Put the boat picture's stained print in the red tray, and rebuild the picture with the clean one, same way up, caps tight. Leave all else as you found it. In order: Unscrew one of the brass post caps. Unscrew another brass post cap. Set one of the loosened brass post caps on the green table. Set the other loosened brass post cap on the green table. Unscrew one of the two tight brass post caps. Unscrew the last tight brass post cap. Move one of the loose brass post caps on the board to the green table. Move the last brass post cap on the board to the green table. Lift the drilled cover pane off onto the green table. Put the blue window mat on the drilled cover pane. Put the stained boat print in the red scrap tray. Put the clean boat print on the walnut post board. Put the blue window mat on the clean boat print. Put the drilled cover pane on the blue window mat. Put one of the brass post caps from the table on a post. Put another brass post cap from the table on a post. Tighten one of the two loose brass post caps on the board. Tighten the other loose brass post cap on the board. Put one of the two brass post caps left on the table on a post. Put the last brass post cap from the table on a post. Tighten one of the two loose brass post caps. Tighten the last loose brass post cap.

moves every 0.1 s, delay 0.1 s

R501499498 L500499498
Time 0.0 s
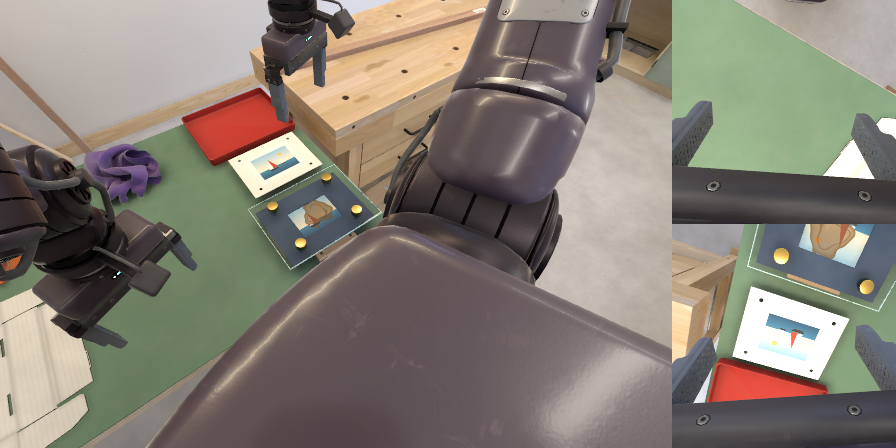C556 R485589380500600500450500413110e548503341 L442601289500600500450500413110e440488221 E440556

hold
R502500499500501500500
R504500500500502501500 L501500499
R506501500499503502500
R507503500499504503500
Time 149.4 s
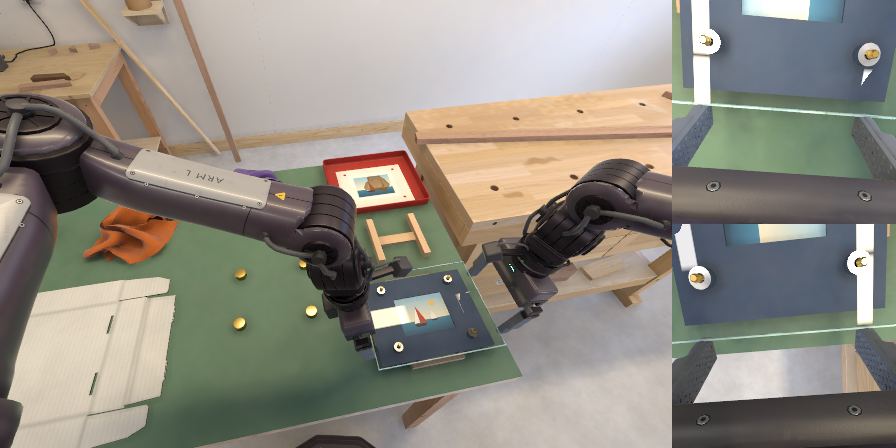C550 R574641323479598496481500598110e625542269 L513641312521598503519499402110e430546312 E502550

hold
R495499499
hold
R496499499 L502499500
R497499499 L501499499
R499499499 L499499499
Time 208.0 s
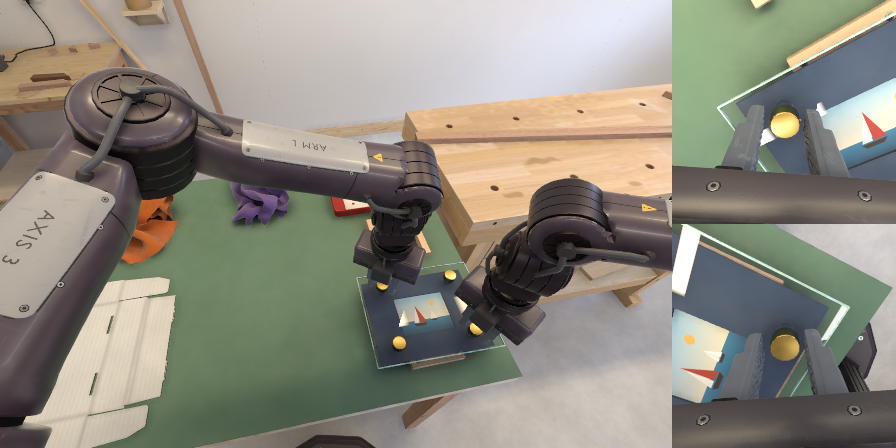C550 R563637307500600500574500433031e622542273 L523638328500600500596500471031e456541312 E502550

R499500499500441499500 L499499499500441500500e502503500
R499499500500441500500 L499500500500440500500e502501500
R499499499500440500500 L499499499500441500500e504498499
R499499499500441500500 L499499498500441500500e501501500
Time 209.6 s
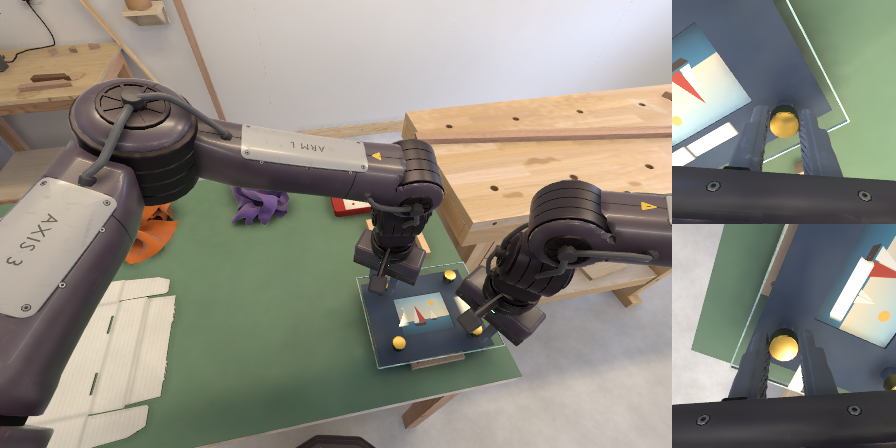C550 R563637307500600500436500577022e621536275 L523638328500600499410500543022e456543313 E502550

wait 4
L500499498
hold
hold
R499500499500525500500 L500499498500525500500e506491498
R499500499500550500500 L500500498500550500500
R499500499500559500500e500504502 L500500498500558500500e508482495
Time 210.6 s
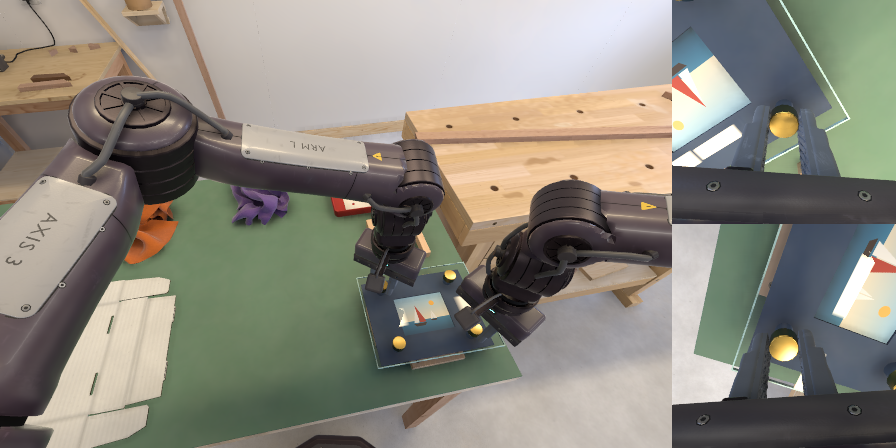C550 R563637307500600500449500586021e621537275 L523638328500600499417500555022e457541312 E502550

R499500499500559500500 L500499498500559500500
R499500499500559500500 L500500498500560500500
R499500499500559500500e500504502 L500500498500560500500e510482493
R498500499500559500500 L500500498500559500500
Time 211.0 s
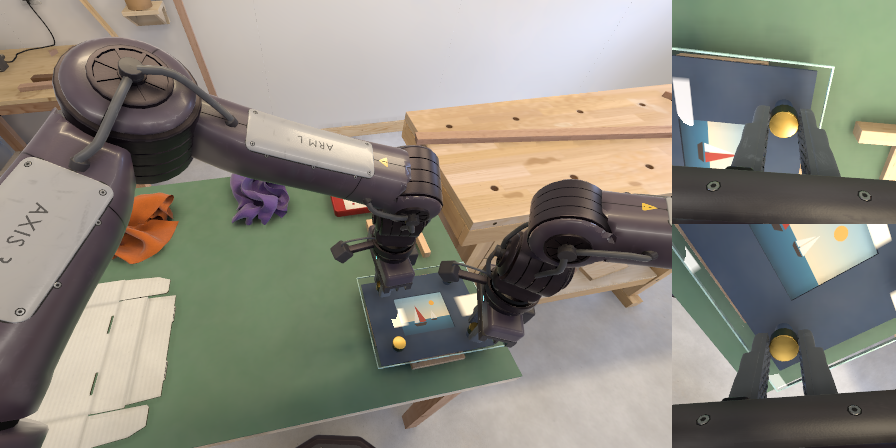C550 R563637307500600500534500594021e622539274 L523637328499600500490500600022e460534311 E502550

R498500499500559500500 L500500498500559500500
R498500499500559500500e501504501 L500500498499560500500
R498500499500560500500 L500500497499560500500e507493496
R498500499500560500500 L500500497499559500500e503500499
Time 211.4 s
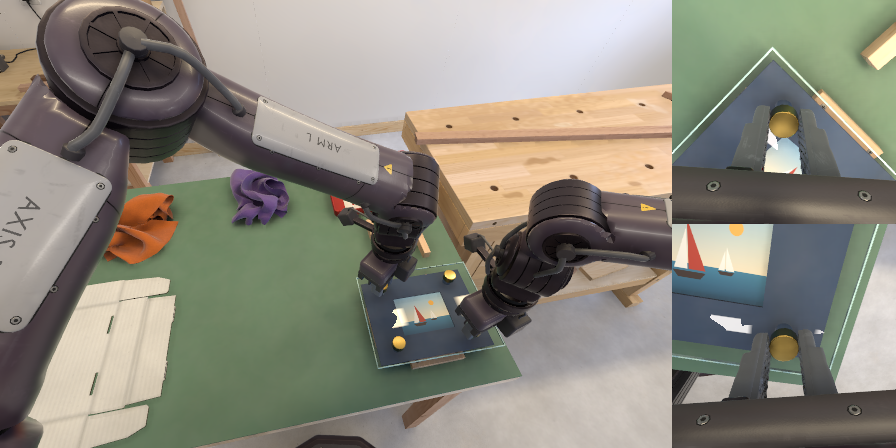C550 R563638307500600500595500532021e622541274 L523638329499600500572500569022e464526308 E502550

R498500499500559500500 L500500497499559500500e501502500
R498500499500559500500 L500500497499559500500e501502500
R498500499500559500500 L500500497499560500500e501502500
R498500499500559500500 L500500497499560500500e499505502
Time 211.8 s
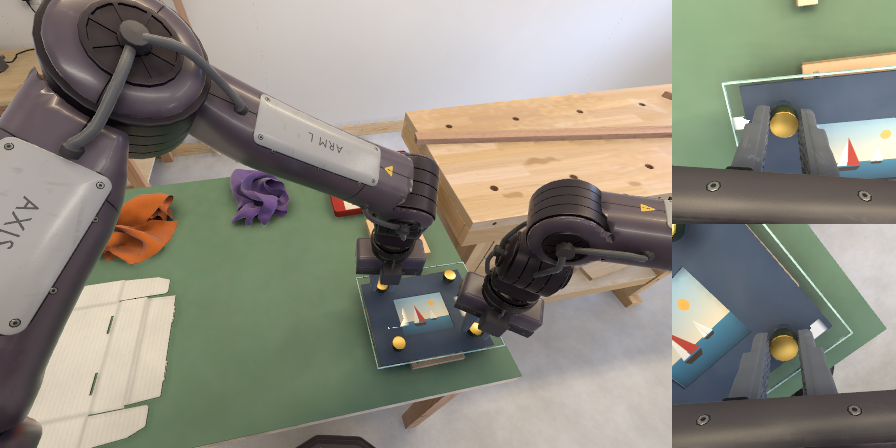C550 R563637307500600500584500446021e622542274 L523638329499600500599501488022e464525307 E502550

R498500499500559500500 L500500497499559500500e501503501
R498500499500560500500 L500500497499559500500e503500499
R498500499501560500500 L500499498499560500500e503500499
R498500499501559500500 L499499498499560500500e502501500
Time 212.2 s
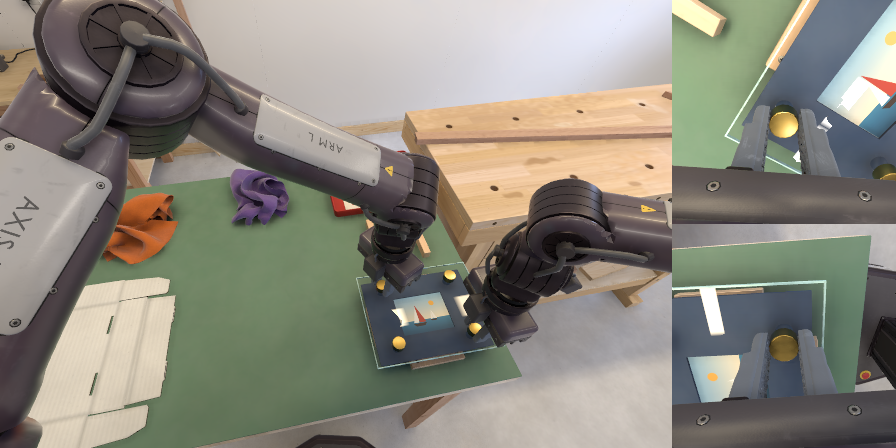C550 R563637307500600500510500401021e623544273 L523638329499600500552500415022e464525307 E502550

R498500499500559500500 L499500498499559500500e501503501
R498500499500559500500 L499500498499559499500e499504502
R498500499501559500500 L499500498499559500500e500503501
R498500499501560500500 L499500498499559500500e503500499
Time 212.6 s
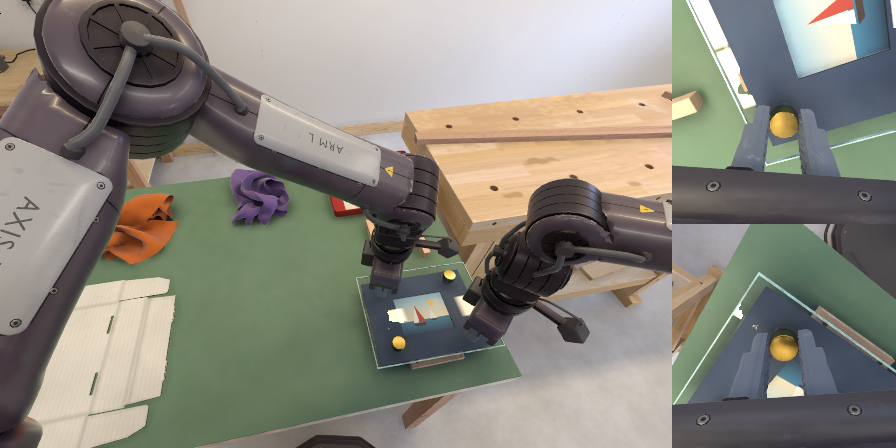C550 R563638307500600500429500430021e623545274 L523638329500600500466500406022e464525307 E502550

R498500499500555500510 L500500498499555500510
R498500499500534501500 L500500498499535500500
hold
R498500499500502500500 L499499498500502500500
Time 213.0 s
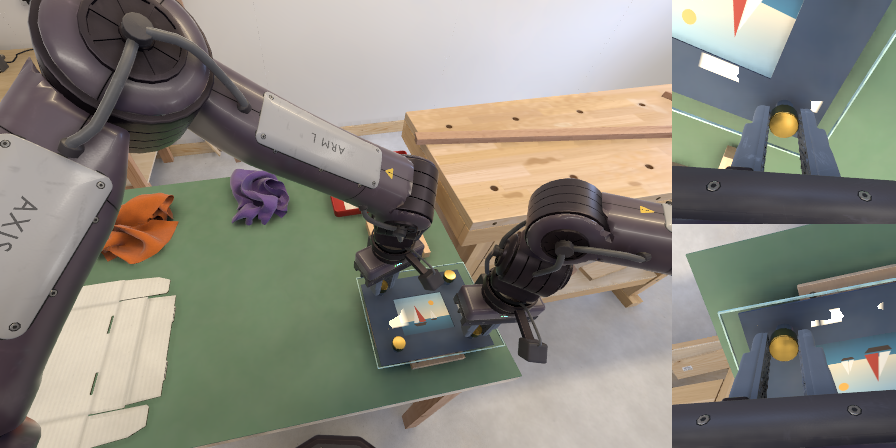C550 R563638307500600500400500496021e623547273 L523638328500600500411500453022e465523306 E502550

L498499500
hold
R499499499501496500500 L499499499500495500500e499506503
R500499499501475500500 L500499499500475500500e491518509
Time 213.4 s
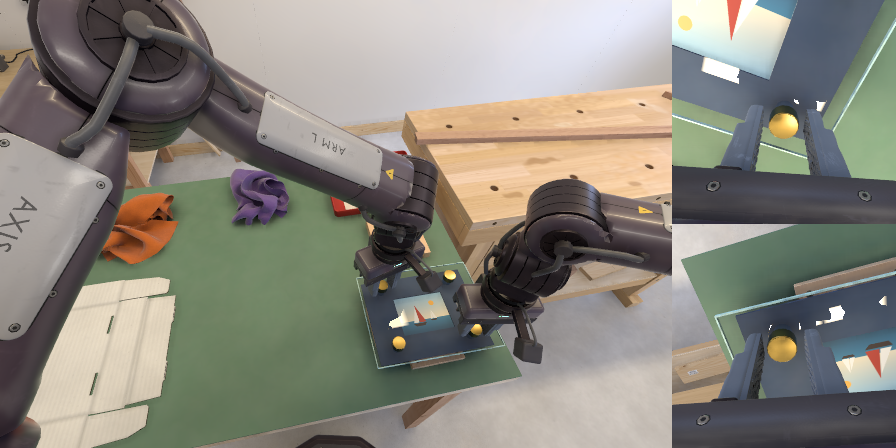C550 R563638307500600500400500498031e623547273 L523638328500600500411500455032e466523306 E502550

R500499499500453500500e499495501 L499500499500453500500
R499499500500443500500 L498500499500443500500
R498499500500441500500 L499499499500441500500
R499499498500440499500 L499499499500441500500
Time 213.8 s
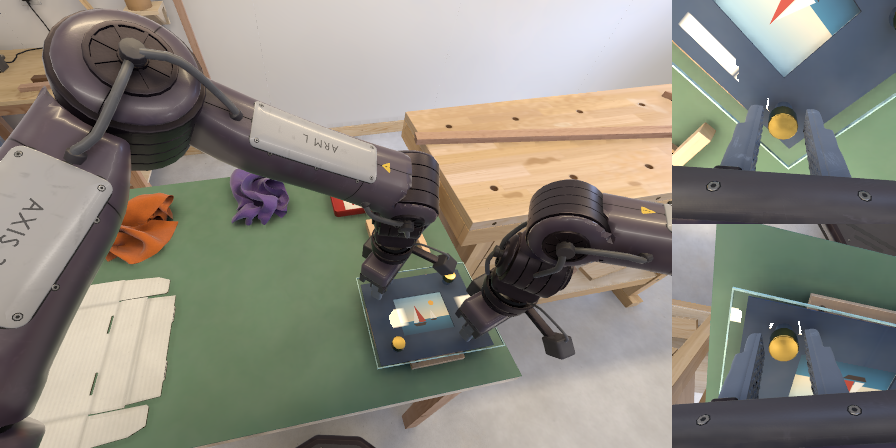C550 R563638307500600500418500443031e623546273 L523638328500600500451500413032e461530310 E502550

R499499499500440499500e499494503 L499499499501441500500
R499499499500441500500 L499500499501441500500e498514503
R499499499500441500500 L499500499500441500500
R499499499500441500500 L499499499500441500500
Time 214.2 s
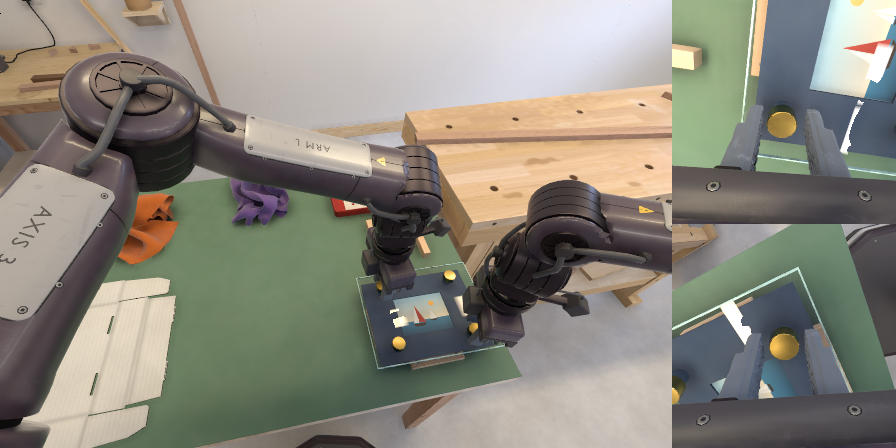C550 R563638307500600500494500400031e623544274 L524638328500600500537500407032e458538312 E502550

R499499499500441500500e498495502 L499499499500441500500e500506501
R499499499500441500500 L499500499500441500500e501501500
R499499499501441500500 L499499498501441500500e504498499
R499499499501440500500 L499499498501440500500e504498499
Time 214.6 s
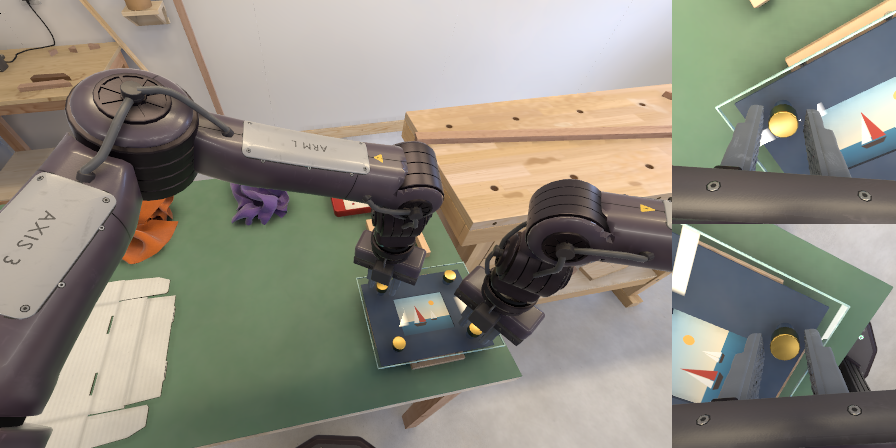C550 R563638307500600500574500432031e622542274 L523638328500600499596500471032e457541312 E502550

R500500499500440499500 L499499499500441500500e502502500
R499499500500441499500 L499499499500441500500e502501500
R499499500500441500500 L499500499500441500500e502502500
R499499499500441500500 L499499499500441500500e502503500
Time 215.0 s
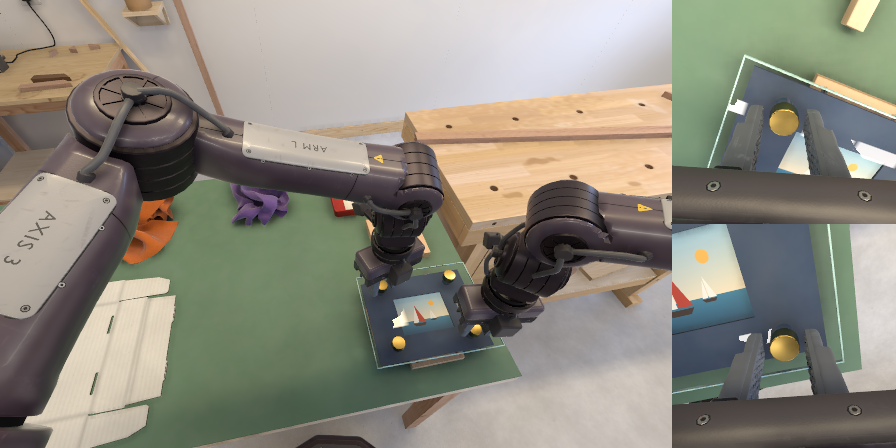C550 R563638307500600500599500516031e621541275 L523638328500600500582500557032e457541312 E502550

R499499498500441500500 L499499499500440500500e501501500
R499499498500440500500 L499499499500440500500e503498499
R499499499500441500500 L499500499500441500500e501502500
R499500499500441500500 L499499499501441500500e502502500
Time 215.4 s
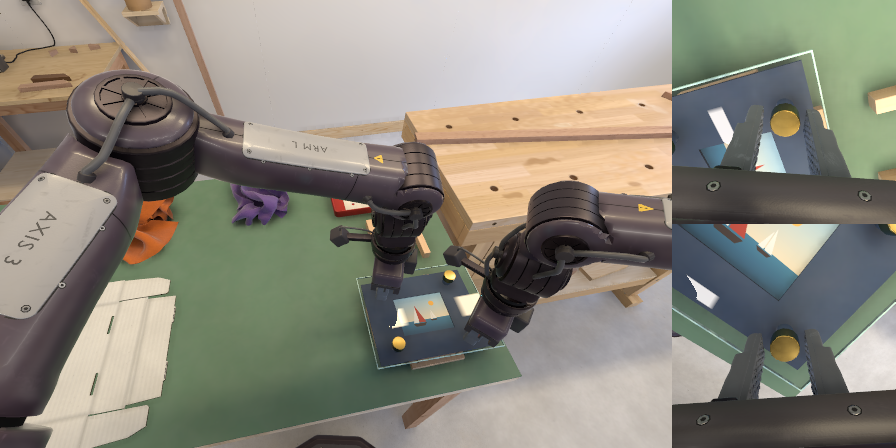C550 R563638307500600500549500587031e621539275 L523638328500600499507501600032e457540312 E502550

R499500500500441500500 L499499499501441500500e501501500
R500499499500441500500 L499500499500441500500e501502500
R499498499500445500468 L499499499500445500468
R499499499500465500500 L499499499500465500500e499507501
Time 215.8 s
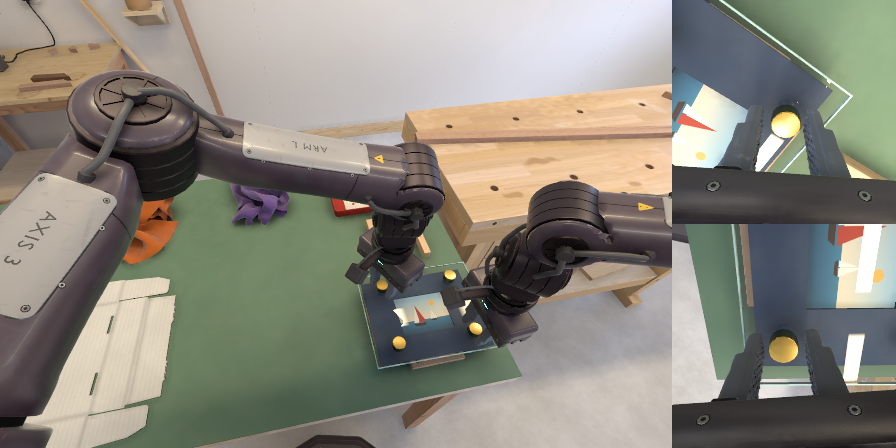C550 R563638307500600500454500589031e621536275 L524638328500600500420500560032e456542313 E502550

hold
hold
L499499499500500500500
hold
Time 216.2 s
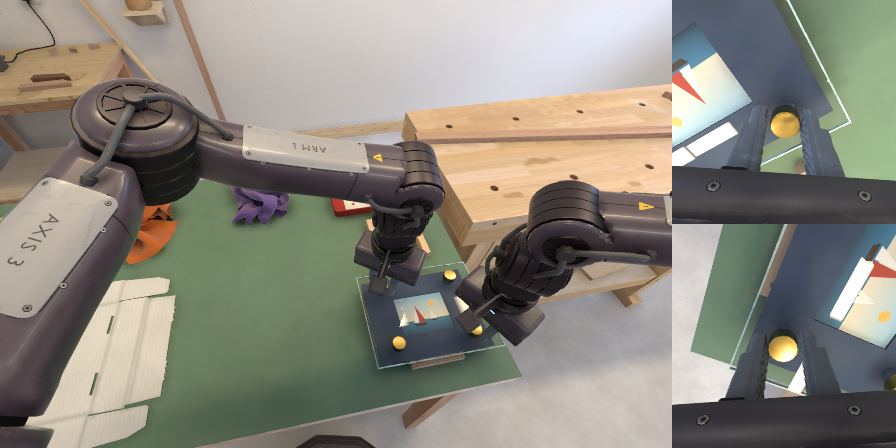C550 R563638307500600500437500578022e621536275 L523638328499600500410500543022e456543313 E502550

hold
hold
R499499499501524500500 L500499498500525500500
R499499499501549500500 L500499498500550499500e506484497
R499499499500558500500 L500499498500559499500
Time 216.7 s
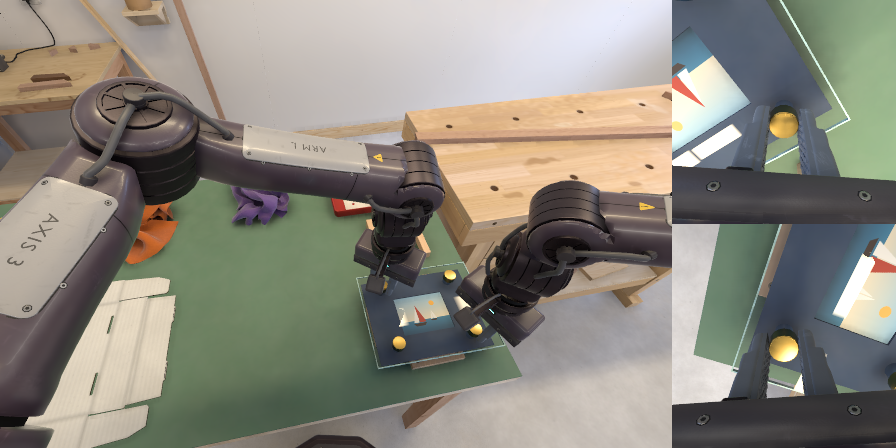C550 R563638307500600500449500586022e621537275 L523638328499600500417500555021e457542312 E502550

R499499499500559500500e500503501 L500499498500560500500
R498499499500560500500 L500499498500559500500
R498499499500560500500 L500499498499559500500
R498499499500559500500 L500499498499560500500e511482493
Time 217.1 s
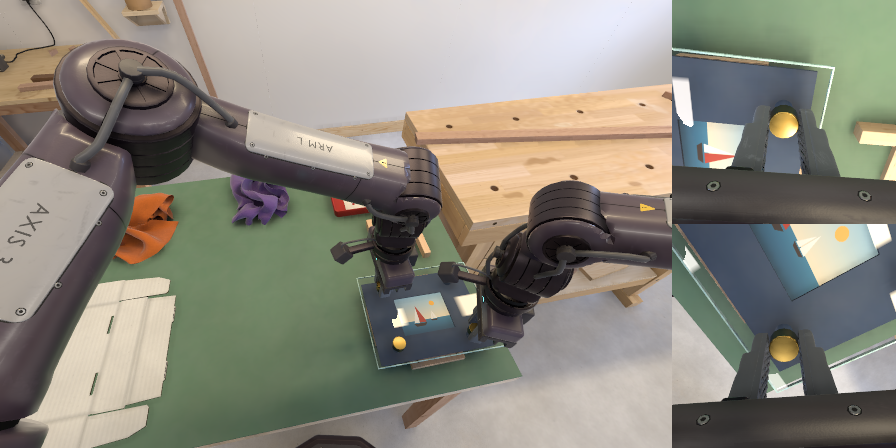C550 R563638307500600500534500594022e621539274 L523638328500600500490500600021e459534311 E502550

R498499499500559500500 L500499498500560500500
R498499499500559500500e500502501 L500499498500559500500
R498499499500559500500 L500499498499559500500e507492495
R498499499500559500500 L500499498499559500500e503499499
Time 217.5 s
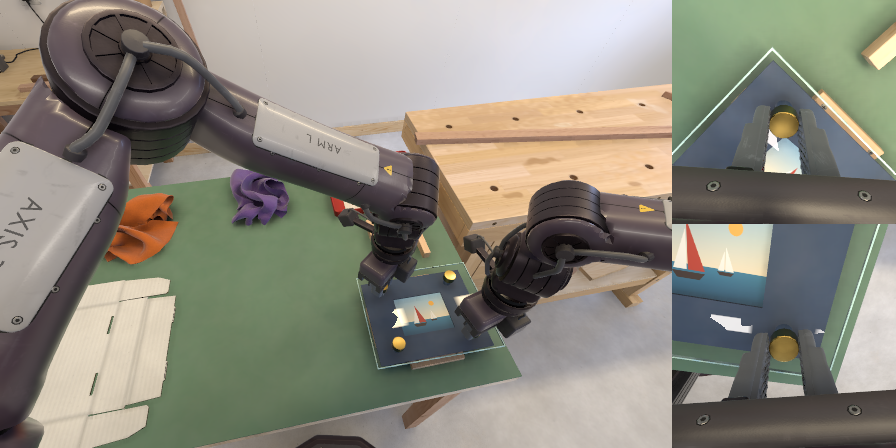C550 R563638307500600500595500532022e622541274 L523638328499600500572500570021e464526308 E502550

R498499499500560500500 L500499498499559500500e501501500
R498499499500559500500 L500499498499559500500e501504501
R498499499500559500500 L500499498499560500500e502502500
R498499499500560500500 L500499498500560500500e501501500
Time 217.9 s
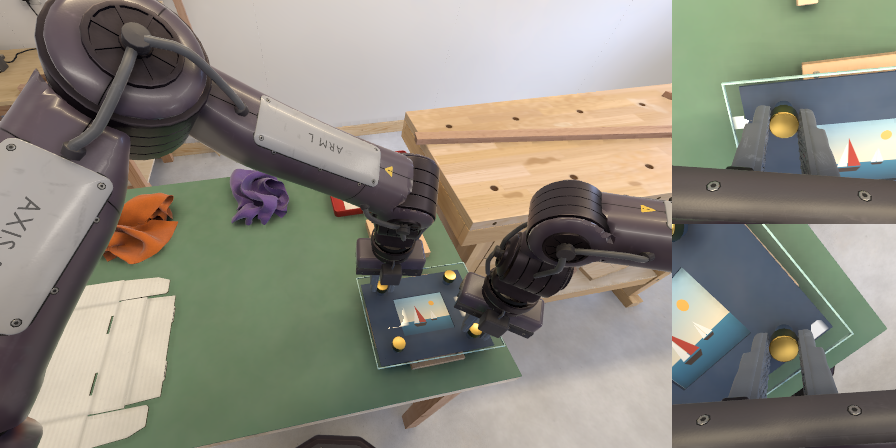C550 R563638307500600500584500446022e622542274 L523638328499600500599501488021e464526307 E502550

R498499499500559500500 L499499498500559499500e502501500
R498499499500559500500 L499499498499559499500e502501500
R498499499500559500500 L499499498499559500500e501502500
R498499500500559500500 L499499498499559500500e501504501
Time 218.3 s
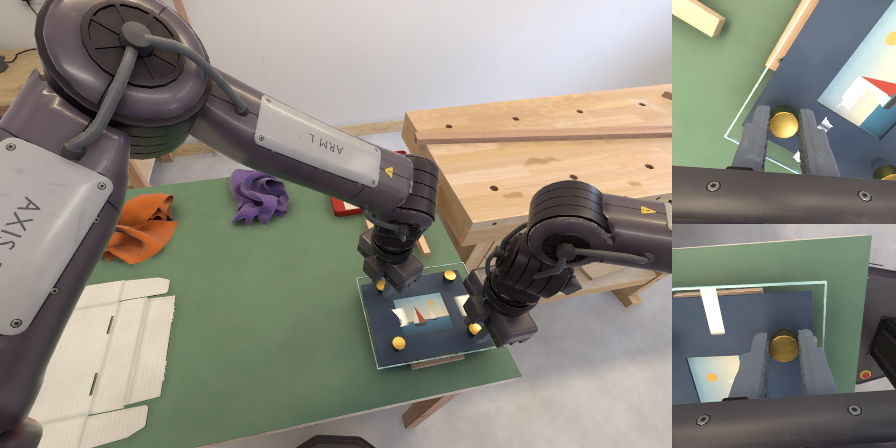C550 R563638307500600500511500401022e622544273 L523638328499600500552500415021e464525307 E502550

R498499500500560500500 L499499498499560500500e500503501
R498499500500560500500 L499499498499560499500e501502501
R498499500500559500500 L499499498499559500500e502499499
R498499500500559500500 L499499498499559500500e503500499
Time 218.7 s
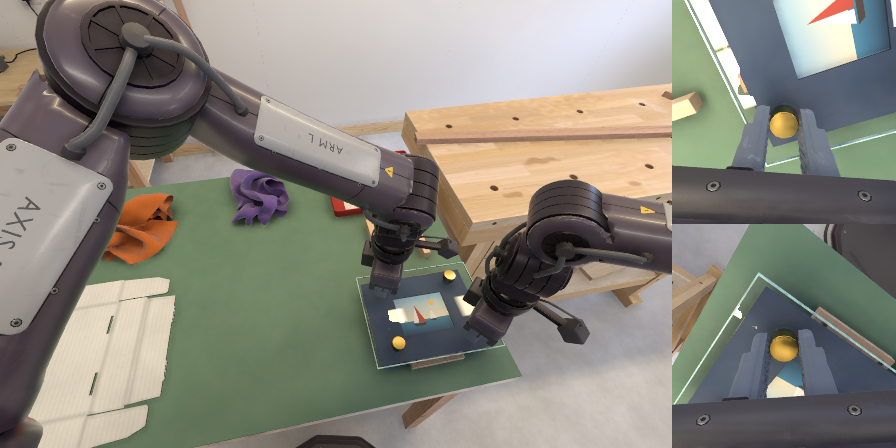C550 R563638307500600500429500430022e623545273 L523638328500600500466500406021e464526307 E502550

R498499500501556500510 L500499498499555500510
R498499500501535500509 L500499498499534500500
L500499498500513500500
hold
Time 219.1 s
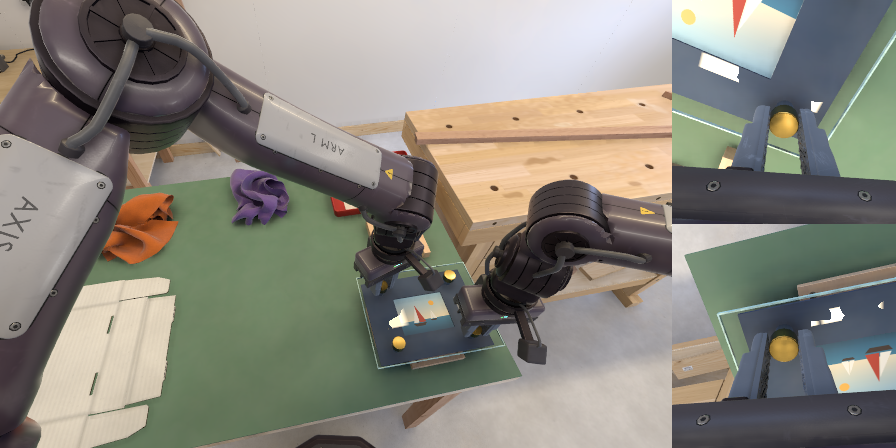C550 R563638307500600500400500496022e623547273 L523638328500600500412500453021e465523306 E502550

R498499500500500500500
hold
R499500498500496500500 L498500500500495500500e498508504
R500500498500475500500 L499499499500475500500e490519510
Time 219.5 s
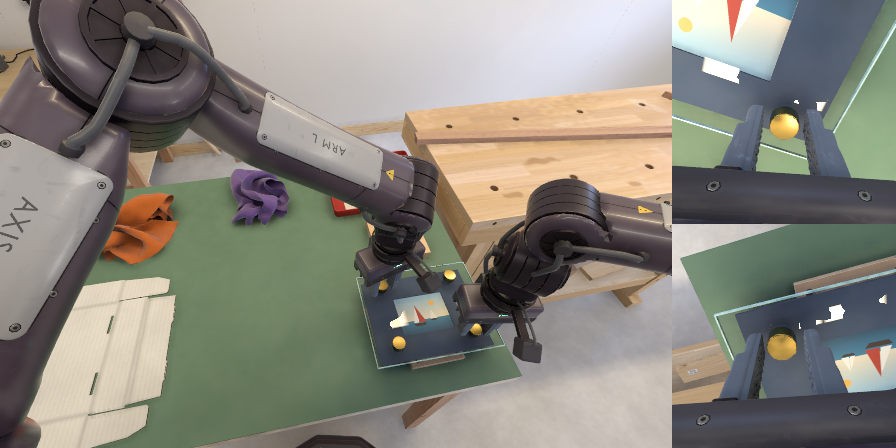C550 R563638307500600500400500498031e623547274 L524638328500600500410500455031e466523306 E502550

R500499499500453500500 L499499499500453500500
R499499500500442500500e498496502 L498500500500442500500
R499499499500441500500 L499499499500441500500
R499499499500441500500 L499499499500441500500
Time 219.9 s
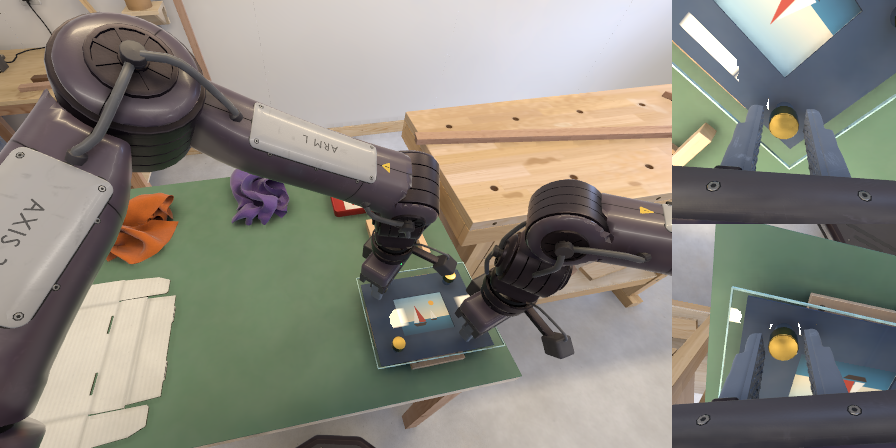C550 R563638307500600500418500443031e623545273 L523638328500600500451500413031e461531310 E502550

R499499499500441500500e499496502 L499499499500441500500e495516505
R499499499500440500500 L499500499501441500500
R499499499501440500500 L499499499501441500500e497514503
R499500498501441500500 L499500498500441500500e498512502
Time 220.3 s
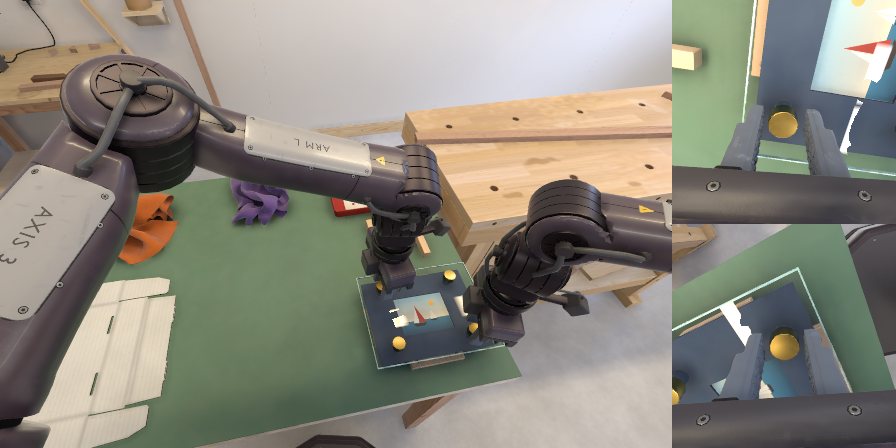C550 R563638307500600500494500400031e623545274 L524638328500600500537500407031e457539312 E502550

R499499499500441499500 L499499499500441500500e501502500
R499499499500441499500 L499499499500441500500e501502500
R499499499500441500500 L499499499500440500500e501502500
R499499499500441500500 L499500499500440500500e504498499
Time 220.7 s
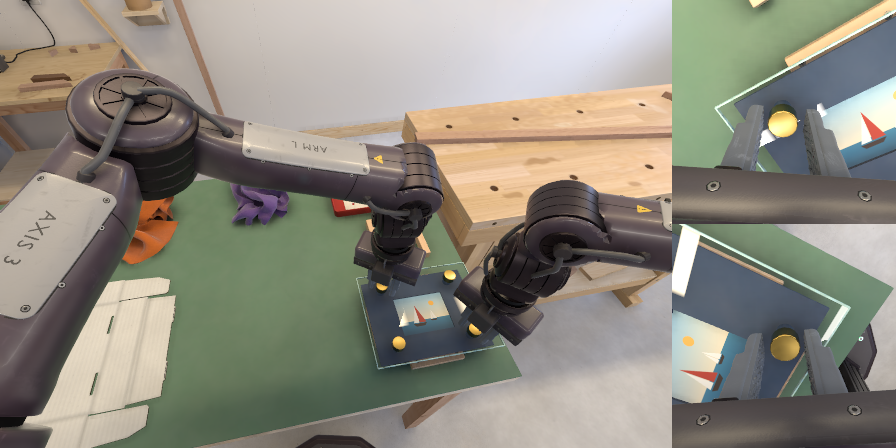C550 R563638307500600500574500433031e622543274 L523638328500600500596500471031e456541312 E502550

R499499499500440500500e498494501 L499499499500441500500e505499500
R499499499500440500500 L499499499500441500500e501501500
R499499499500441500500 L499499499500441500500e502502500
R499499499500441500500 L499499499500441500500e502503500
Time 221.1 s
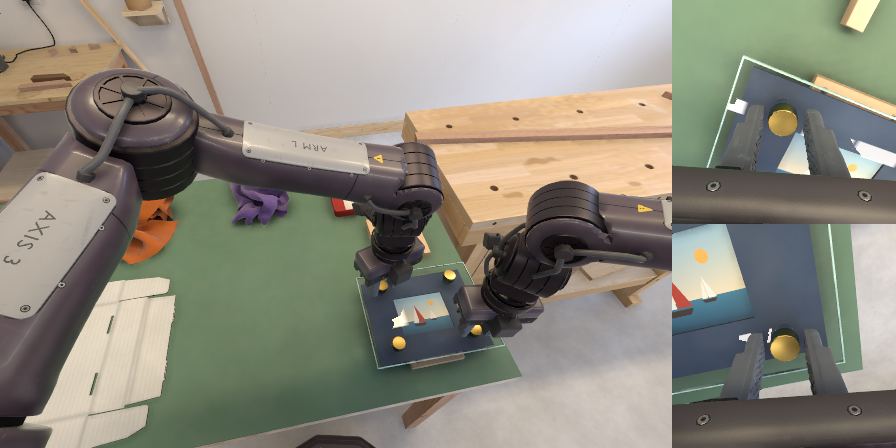C550 R563638307500600500599500516031e622541275 L523638328500600499582500557031e456541312 E502550

R499499499500441500500 L499499499500441500500e502502500
R499499499500441500500 L499500499500441501500e504498499
R499499499500441500500 L499500498500441501500e502502500
R500499499500440500500 L499499498501440500500e501502500
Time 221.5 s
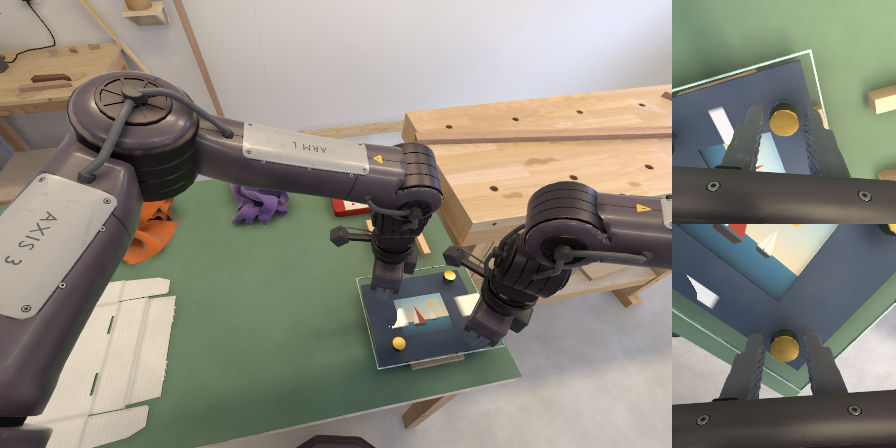C550 R563638307500600500550500587031e621539275 L523638328500600499508501600031e457541312 E502550

R499499499500440500500 L499499500501440500500e500500500
R499500499500441500500 L499499499500441500500e501502500
R499499500500445500469 L499499499500445500469
R499499499500466500500 L499499499500466500500
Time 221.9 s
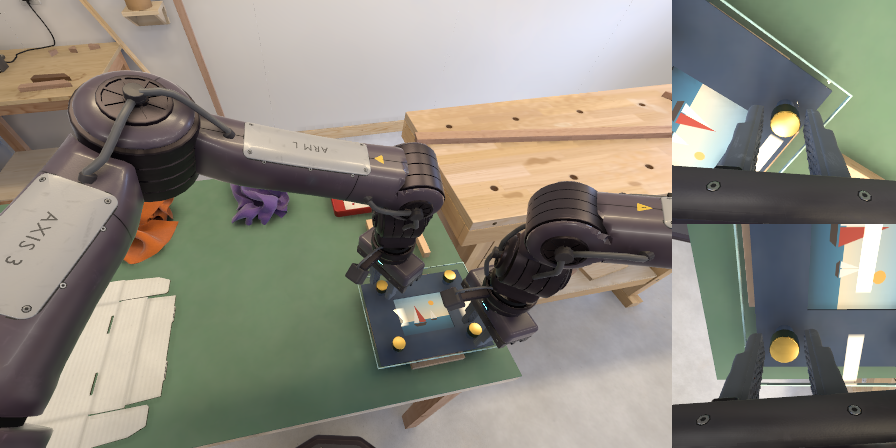C550 R563638307500600500463500593031e621537275 L524638328500600500427500568031e457541312 E502550

R499499499500488500500 L499500499500488500500
hold
hold
hold
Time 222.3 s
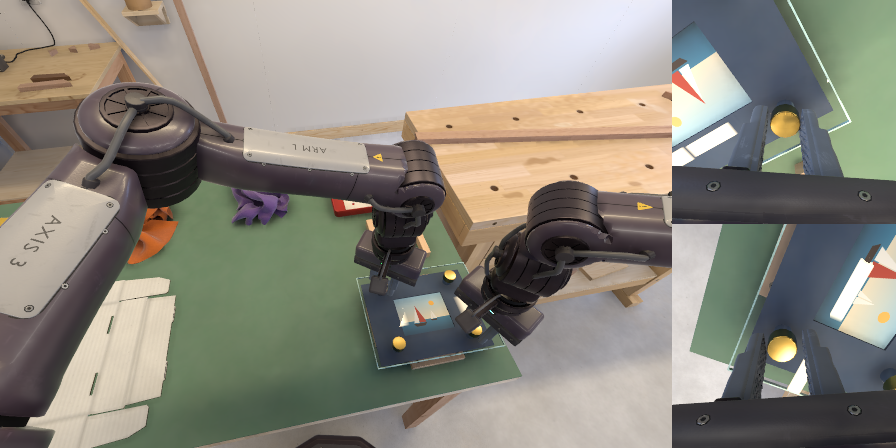C550 R563638307500600499437501577022e620537275 L523638328499600500409499542022e456544313 E502550

hold
hold
R499499499501525500500 L500499498500525499500e505491498
R499499499501550500500 L500499498500550499500
R499499499501559500500e500503501 L500499498500559500500
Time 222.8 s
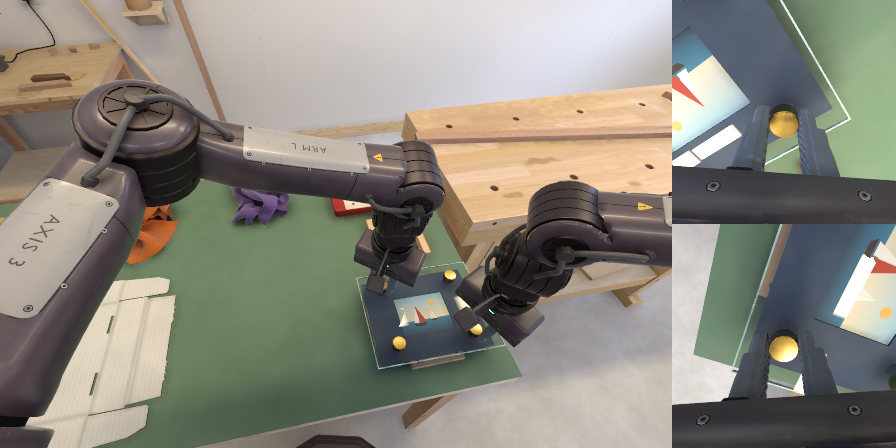C550 R563638307500600500449500586022e621537275 L523638328499600500417500555021e457542312 E502550

R499499500500559500500 L500499498500559500500
R499499500500559500500 L499499498500559500500
R498499499501559500500 L499499498499559500500e509483494
R498499499501559500500e499503501 L499499498499559500500
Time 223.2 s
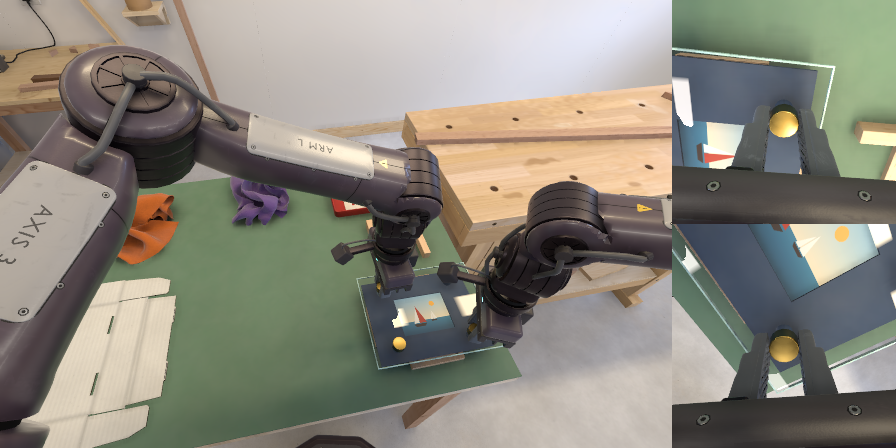C550 R563638307500600500534500594022e621539275 L523638328499600500490500600021e459535311 E502550

R498499499500559500500 L499499498500560500500
R498499499500559500500 L499499499500560500500
R498499499501559500500 L499499499499559500500e509491495
R498499499501560500500 L499499499499559500500e505497498
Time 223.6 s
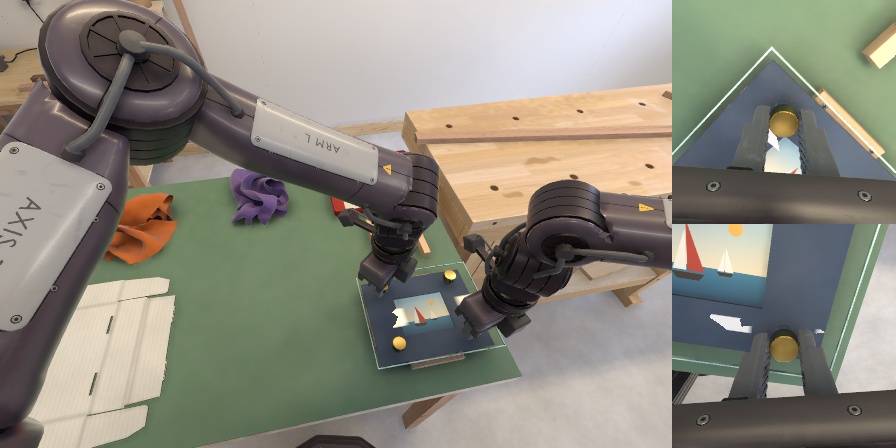C550 R563638307500600500595500532022e622541274 L523638328500600500572500569021e463527308 E502550

R498499499500560500500 L499499499500559500500e503502500
R498499499500559500500 L499499499500559500500e502502500
R498499499500559500500 L500499498500559500500e502501500
R498499499500559500500 L500499498500559500500e502502500
